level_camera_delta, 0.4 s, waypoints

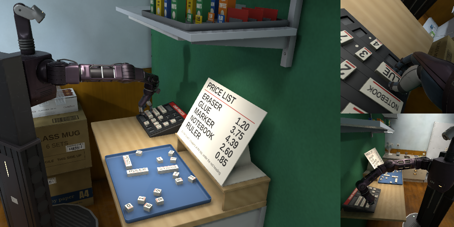R -123 707 1611, 31 94 11, -87 33 -37, 22, tips 13 22 104, 20 56 105, 5 56 105, -8 36 47, -18 35 43. Base. Camera 758, 0 40 92, 100 -1 0

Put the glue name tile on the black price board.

R500500500500500500509t500495500i500505500m500504500r500500500l501499501 B500500500
